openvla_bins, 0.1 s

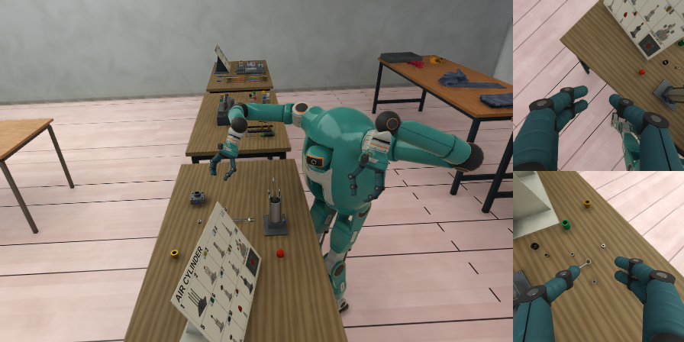R -162 15 1433, -37 93 2, -82 -34 45, 49, tips 0 -35 145, 12 31 146, -12 31 146. L 332 74 1034, -27 94 21, -67 -34 66, 30, tips 0 24 146, 12 -23 147, -12 -23 147. Base. Camera 940, -3 -86 -51

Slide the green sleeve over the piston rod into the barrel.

126 144 117 127 120 127 95 128 125 129 128 132 129 128 132 129 128 128 128 128 128 128 61 128 128 128 128 128 128 128 128 128 128 128 128
